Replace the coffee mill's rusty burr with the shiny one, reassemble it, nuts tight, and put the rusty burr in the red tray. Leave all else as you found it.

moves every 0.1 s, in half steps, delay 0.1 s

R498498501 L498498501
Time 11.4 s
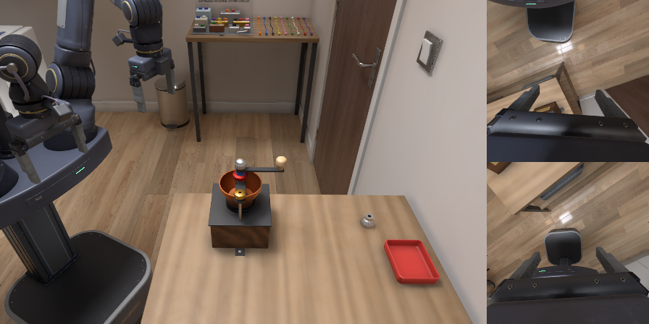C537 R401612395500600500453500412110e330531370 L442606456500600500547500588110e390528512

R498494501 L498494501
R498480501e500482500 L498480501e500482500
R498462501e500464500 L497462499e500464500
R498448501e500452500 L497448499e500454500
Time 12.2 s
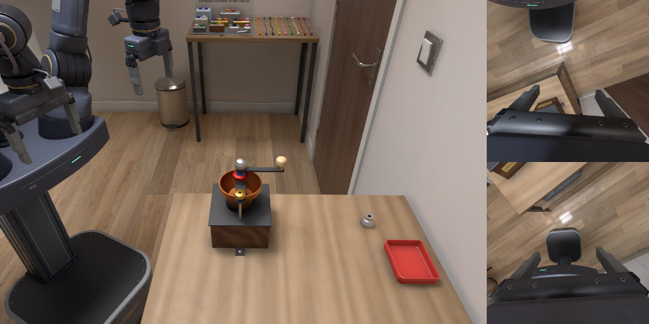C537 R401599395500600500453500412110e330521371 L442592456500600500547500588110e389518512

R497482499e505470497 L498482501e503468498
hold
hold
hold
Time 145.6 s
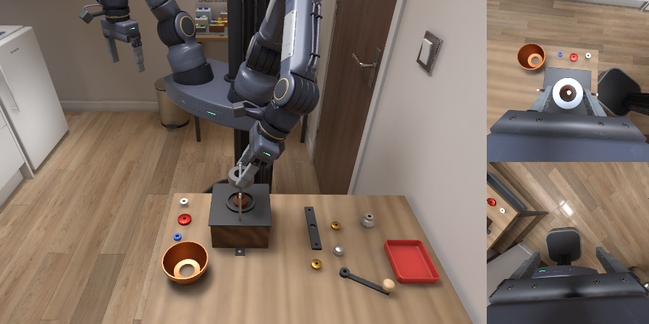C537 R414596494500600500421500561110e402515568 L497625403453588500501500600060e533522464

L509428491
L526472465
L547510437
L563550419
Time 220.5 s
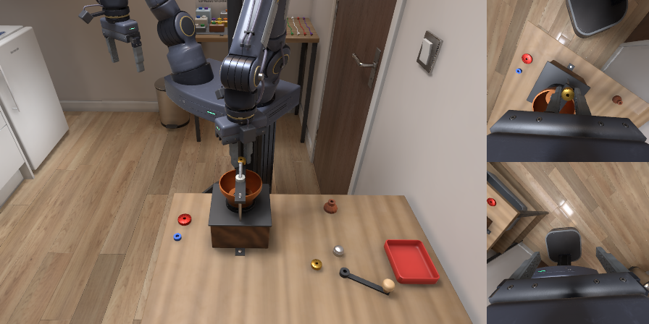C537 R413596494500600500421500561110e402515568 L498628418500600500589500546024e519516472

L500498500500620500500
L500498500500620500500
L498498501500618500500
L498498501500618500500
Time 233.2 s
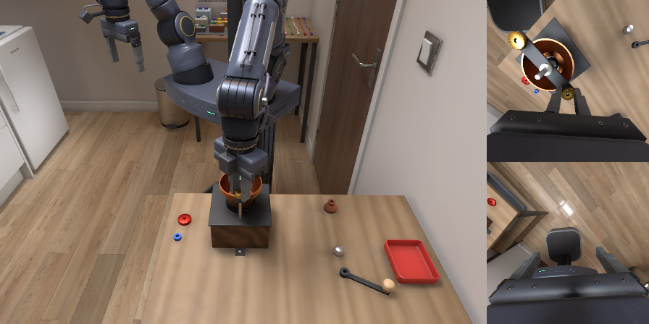C537 R413596494500600500421500561110e402515568 L498627388500600500561500420023e513528454

L501500502500622500500
L501500502500622500500
L499500503500622500500
L499500503500624500500
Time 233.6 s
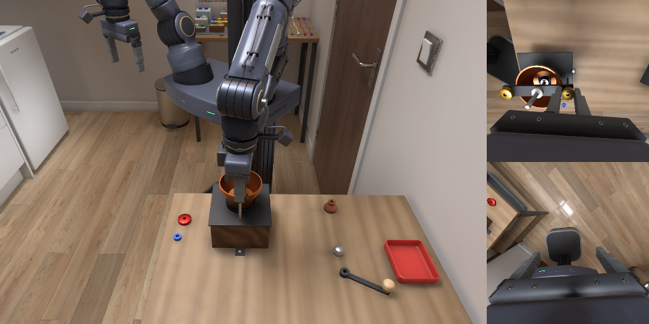C537 R413596494500600500421500561110e402515568 L498627388500600500477500403023e519529453

L499500503500622500500
L499500503500622500500
L499500503500622500500
L499500503500624500500
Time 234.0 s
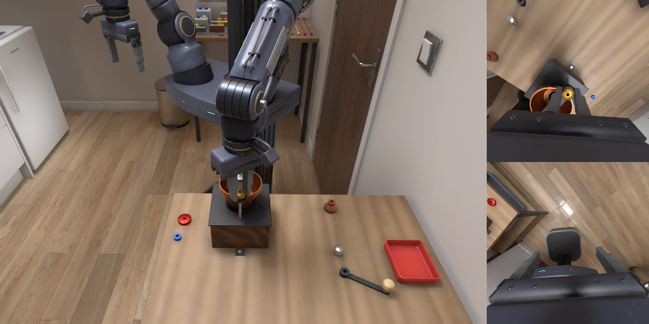C537 R413596494500600500421500561110e402515568 L498627388500600500410500455023e525531451

L499500503500614500510
L499500503500572500500
L499500503500530500500
hold
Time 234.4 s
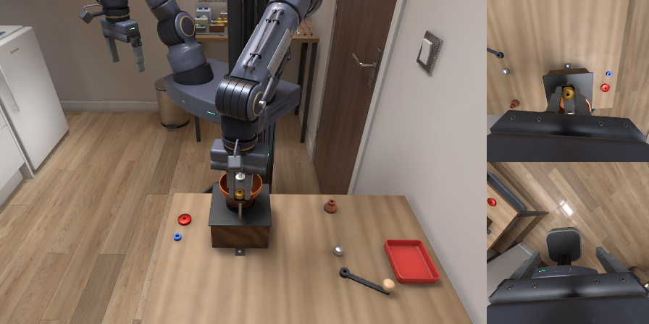C537 R414596494500600500421500561110e402515568 L497628388500600500402500518030e529533450

L501498502500492500500
L502498503500450500500
L500498504500408500500
L499498503500386500500
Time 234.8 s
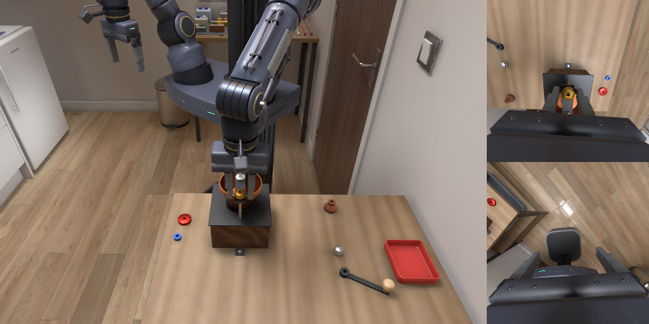C537 R414596494500600500421500561110e402515568 L498628388500600500400500497033e528532450

L499498503500380500500
L501498502500380500500
L501498502500380500500
L501498502499380498500e467492507
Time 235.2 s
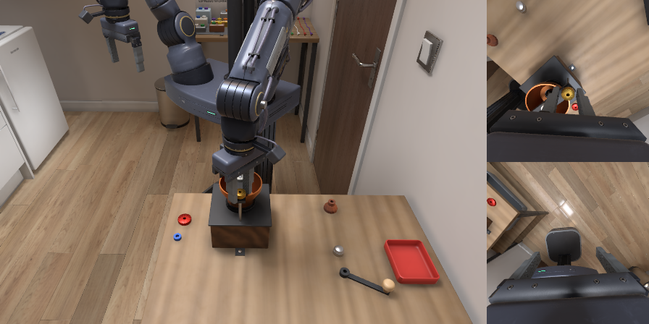C537 R413596494500600500421500561110e402515568 L498628388500600500437500423033e524531451

L499498503499380498500
L499498503500378500500
L499498503500380500500
L501498502500380500500
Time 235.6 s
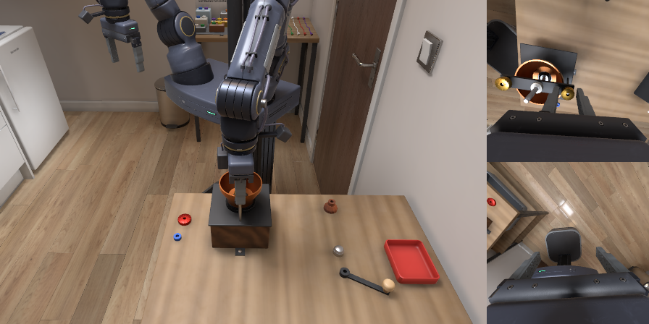C537 R413596494500600500421500561110e402515568 L498628388500600500518500402033e518529453

L499498503500380500500
L502498503500380500500
L499498503500380500500
L499498503500380500500
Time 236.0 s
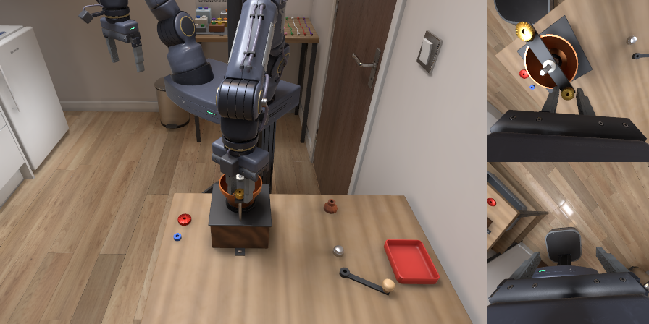C537 R413596494500600500421500561110e402515568 L498628388500600500586500449033e512528454

L499498503500380500500
L501498502500380500500
L501498502500382500500e459504504
L501498502500382500500
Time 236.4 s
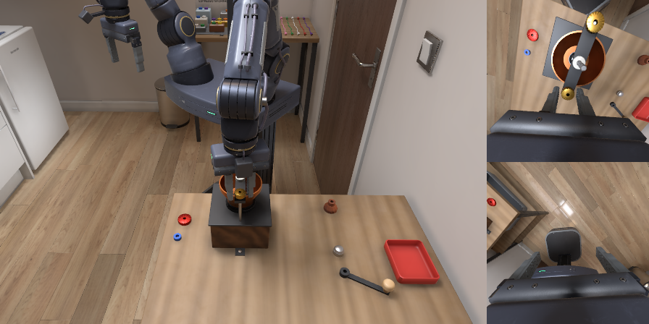C537 R413596494500600500421500561110e402515568 L497628388500600500597500523033e506528455

L499498503500380500500
L502498503500380500500
L502498503500380500500
L501498502499380498500
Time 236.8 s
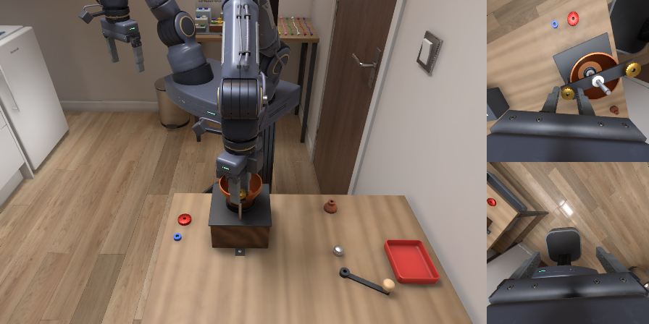C537 R413596494500600500421500561110e402515568 L498628388500600500537500593033e498529456

L499498503499380498500
L499498503500378500500
L501500502500382500500
L501500502500382500500
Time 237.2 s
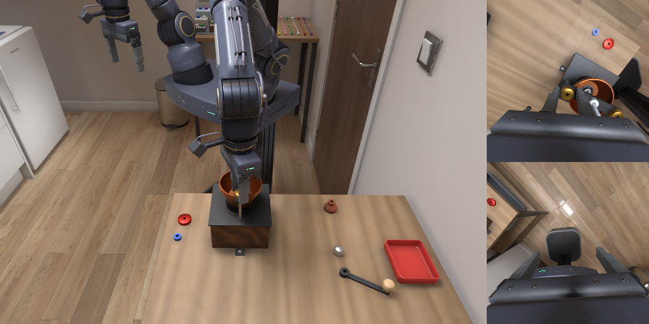C537 R413596494500600500421500561110e402515568 L498628388500600500454500589033e490532457

L499498503500378500500
L501498502500380500500e455524502
L501498502500388500481
L501498502499426498500
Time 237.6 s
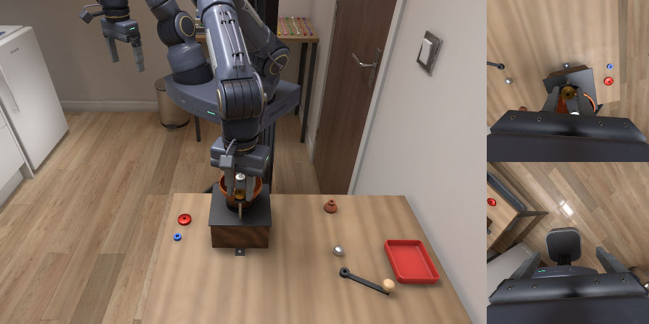C537 R413595494500600500421500561110e402515568 L497628388500600501403500523033e482536457

hold
L501498502500496500500
hold
L501500502
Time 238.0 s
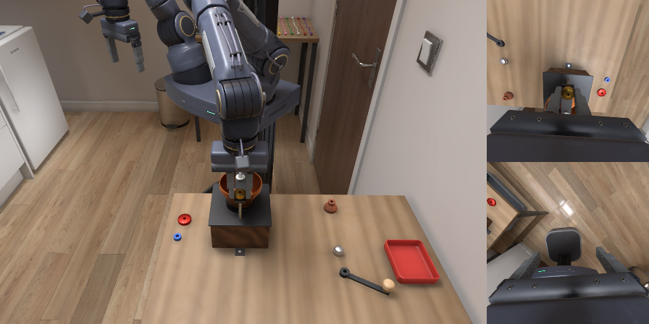C537 R413596494500600500421500561110e402514568 L497627388500600500400500501024e478538457

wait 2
L501500502500548500500
L501500502500596500500
L501500502500620500500
L501500502501620502500
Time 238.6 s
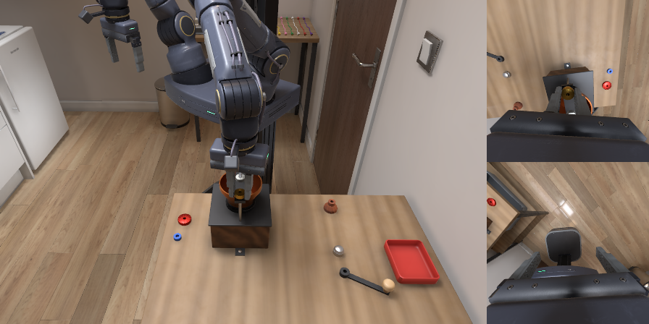C537 R413596494500600500421500561110e402514568 L497627388501600500406500533024e481536457

L501500502501620502500
L501500502501620502500
L501500502501622502500
L501500502501622502500
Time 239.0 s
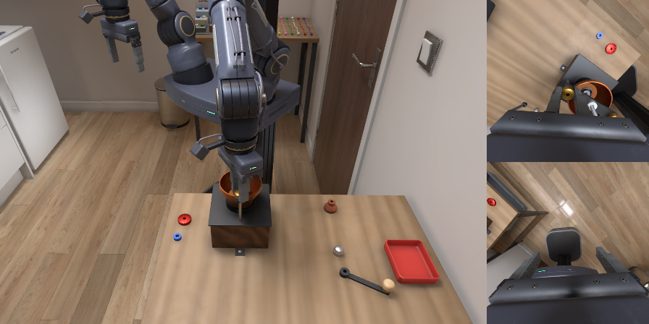C537 R413596494500600500421500561110e402514568 L497628388501600500463500593024e490532457

L501500502501620502500
L501500502501618502500
L501500502500622500500e532496496
L501500502500622500500
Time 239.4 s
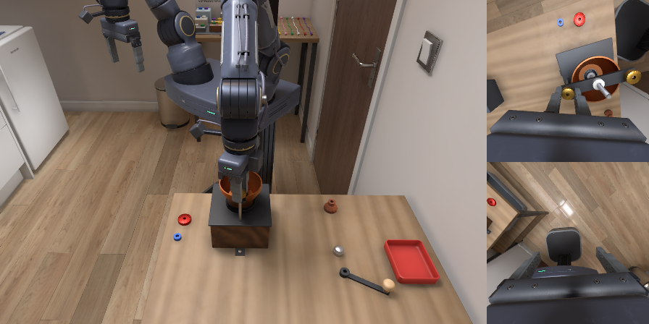C537 R413596494500600500421500561110e402514568 L497628388500600500546500589024e499529456

L501500502500620500500
L501500502500620500500
L501500502500620500500
L501500502500620500500
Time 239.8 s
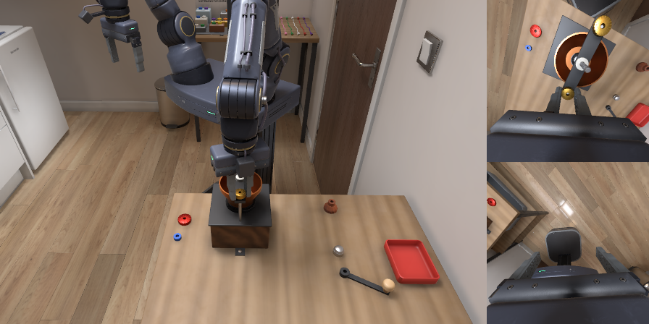C537 R413596494500600500421500561110e402515568 L497628388500600500595500532024e506528455

L501500502500620500500
L501500502500620500500
L501500502500620500500
L501500502500622500500
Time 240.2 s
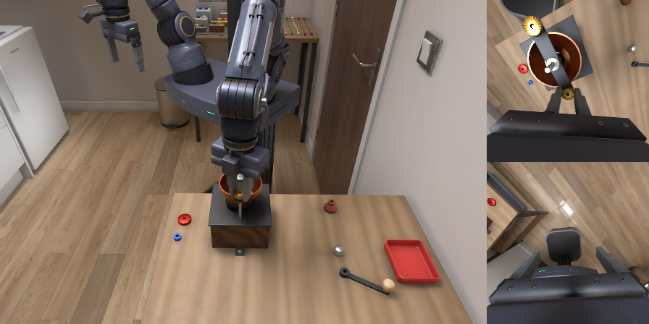C537 R413596494500600500421500561110e402515568 L497628388500600500581500441024e513528454

L501500502500618500500
L501500502500622500500
L501500502500622500500
L501500502500620500500
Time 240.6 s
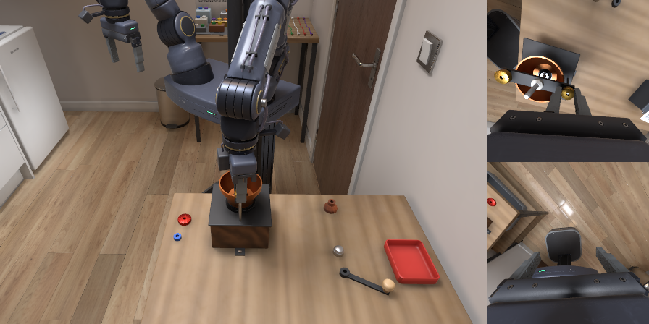C537 R413596494500600500421500561110e402515568 L497628388500600500507500400024e519529453

L501500502500620500500
L501500502500622500500e517506493
L501500502500622500500
L501500502500620500500
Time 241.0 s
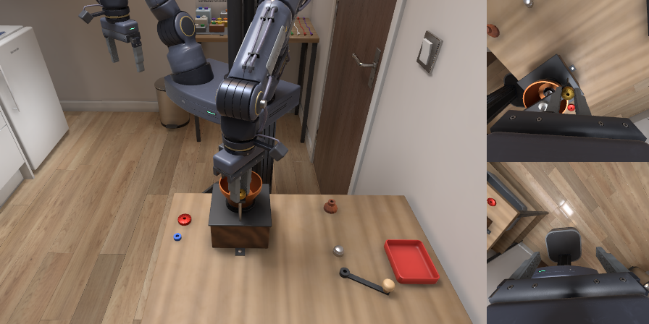C537 R413596494500600500421500561110e402515568 L497628388500600500429500430024e524531451

L501500502500620500500
L501500502500612500510
L501500502500574500500
L501500502500528500500
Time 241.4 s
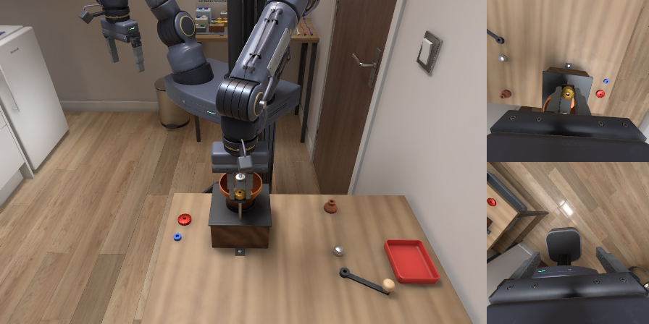C537 R413596494500600500421500561110e402514568 L497628388500600500400500497024e528532450

hold
hold
hold
L499498503500492500500
